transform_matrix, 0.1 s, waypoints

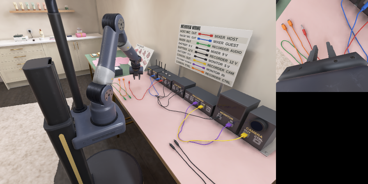R 440 325 922, 23 38 -90, 86 -51 1, 32. Base. Camera -42 -670 1429, 38 77 -51, 89 -45 -1
matrix: 0.453 0.861 0.229 0.440 0.773 -0.508 0.379 0.325 0.443 0.005 -0.896 0.922; gripper: 0.032
base: 0.000 0.000 0.000

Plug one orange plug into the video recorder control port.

matrix: 0.413 0.889 0.199 0.421 0.797 -0.459 0.393 0.415 0.441 -0.004 -0.898 0.921
